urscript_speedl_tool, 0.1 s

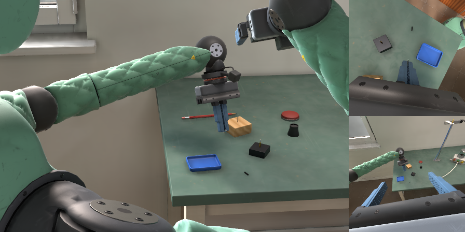R 179 330 1017, -2 49 87, 98 -15 11, 110. L 134 726 1408, 17 90 -40, -92 0 -38, 3. Camera 798, 0 44 90, 100 0 0

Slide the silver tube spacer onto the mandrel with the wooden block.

speedl(in_tool([0.000, -0.001, 0.000, 0.00, 0.00, 0.00]), a=5) # right
rq_move(0) # right
speedl(in_tool([-0.060, -0.036, -0.039, 0.55, 0.66, -0.91]), a=5) # left
rq_move(255) # left
